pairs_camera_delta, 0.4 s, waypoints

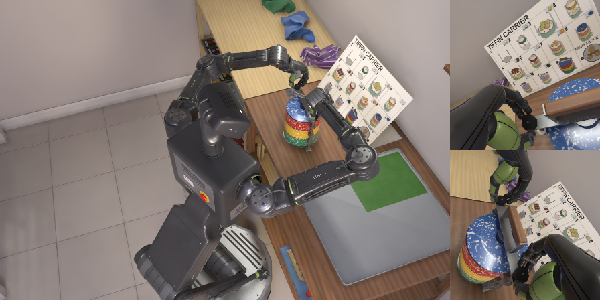R 352 -134 1652, 3 61 79, 45 -72 54, 20, tips 15 27 124, 23 63 125, 6 62 124, -10 43 56, -22 42 51. L 300 -269 1755, 4 60 80, -84 45 -30, 25, tips 15 -28 124, 24 -69 125, 6 -68 125, -10 -40 62, -21 -40 56. Base. Camera 2286, -4 -60 -80

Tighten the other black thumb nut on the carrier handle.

R: position x=+1 y=+1 z=-1 rotation rx=+0.2 ry=-0.2 rz=+0.2 grip=-15 thumb thumb_x=+1 thumb_y=+12 thumb_z=-3 index index_x=+0 index_y=-3 index_z=-1 middle middle_x=+1 middle_y=-6 middle_z=-2 ring ring_x=+0 ring_y=-1 ring_z=+0 little little_x=+0 little_y=+0 little_z=+0 | L: position x=+2 y=+0 z=-1 rotation rx=-0.3 ry=-6.4 rz=-8.0 grip=-6 thumb thumb_x=+1 thumb_y=-7 thumb_z=-1 index index_x=-1 index_y=+4 index_z=-1 middle middle_x=+0 middle_y=+3 middle_z=+0 ring ring_x=-1 ring_y=+0 ring_z=+4 little little_x=+0 little_y=+1 little_z=+3 | base forward=+0 left=+0 turn_left=+0.0
